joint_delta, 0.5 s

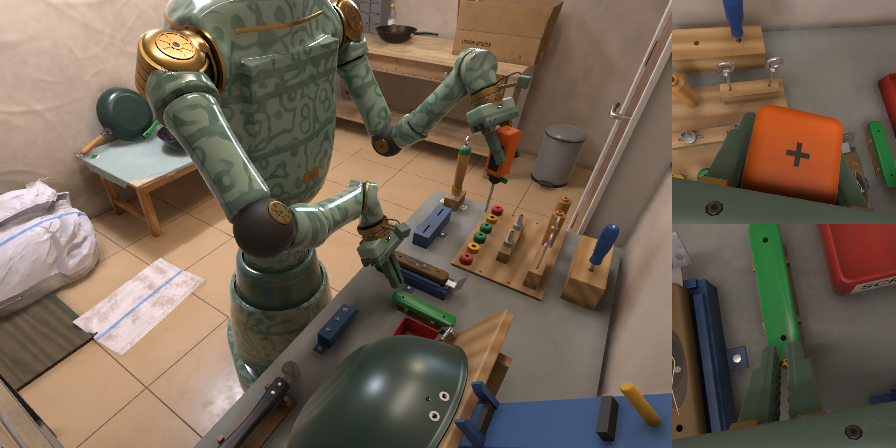R joints 63 18 -105 102 51 -95 -52, 417 -39 70, 49 -1 -87, 2 -100 2, 8. L joints 30 4 5 120 149 135 -65, 528 235 301, 60 -23 -77, -35 -94 1, 42. Torso joints 357. Base. Camera 667 -634 700, -46 66 -60, 82 57 0

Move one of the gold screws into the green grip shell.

R508491505460500535467497 L501501499501500502500490 B500500500
